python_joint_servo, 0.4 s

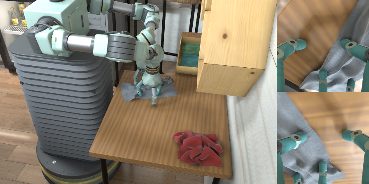R joints 101 18 -124 102 -104 68 9, 471 -80 15, 0 0 -100, -63 -78 0, 80, tips 0 -43 146, 42 24 146, -45 25 146. L joints 77 22 -91 111 -138 107 46, 418 46 15, 0 0 -100, 99 -16 0, 78, tips 0 46 147, 38 -22 147, -44 -25 146. Torso joints 263. Base. Camera 621 -1096 846, -16 77 -62, 98 21 0
right.servo_j([1.758, 0.321, -2.163, 1.773, -1.813, 1.189, 0.157])
right.gripper.move(0.080)
right.move_thumb(0.000, -0.043, 0.146)
right.move_index(0.042, 0.024, 0.146)
right.move_middle(-0.045, 0.025, 0.146)
left.servo_j([1.338, 0.380, -1.590, 1.935, -2.412, 1.875, 0.805])
left.gripper.move(0.078)
left.move_thumb(0.000, 0.046, 0.147)
left.move_index(0.038, -0.022, 0.147)
left.move_middle(-0.044, -0.025, 0.146)
torso.move(0.263)
base.move(0.000, 0.000, 0.000)

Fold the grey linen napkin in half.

right.servo_j([1.782, 0.323, -2.161, 1.780, -1.798, 1.207, 0.118])
right.gripper.move(0.055)
right.move_thumb(0.000, -0.042, 0.147)
right.move_index(0.037, 0.022, 0.147)
right.move_middle(-0.037, 0.022, 0.147)
left.servo_j([1.355, 0.386, -1.579, 1.956, -2.409, 1.896, 0.836])
left.gripper.move(0.037)
left.move_thumb(0.000, 0.031, 0.144)
left.move_index(0.019, -0.011, 0.143)
left.move_middle(-0.025, -0.014, 0.144)
